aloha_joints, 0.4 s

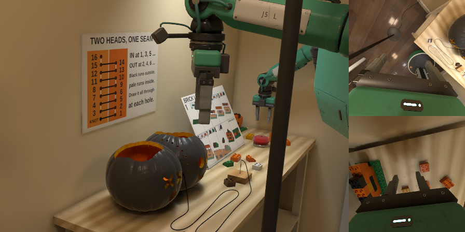R joints 69 113 -111 77 -74 52 -100, 136 -861 844, -3 -6 -100, -85 52 0, 49. L joints 119 63 -106 97 104 -99 33, 566 417 1164, 0 0 -100, 0 -100 0, 110. Torso joints 664. Base. Camera 636 1219 1345, -2 -97 -24, -100 1 5
[2.069, 1.104, -1.844, 1.685, 1.810, -1.719, 0.569, 1.00, 1.196, 1.972, -1.932, 1.349, -1.293, 0.915, -1.747, 0.45, 0.664, 0.000, 0.000, 0.000]

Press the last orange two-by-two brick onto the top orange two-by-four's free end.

[2.068, 1.103, -1.844, 1.684, 1.810, -1.719, 0.568, 1.00, 1.244, 2.044, -2.083, 1.417, -1.232, 0.812, -1.869, 0.45, 0.664, 0.000, 0.000, 0.000]
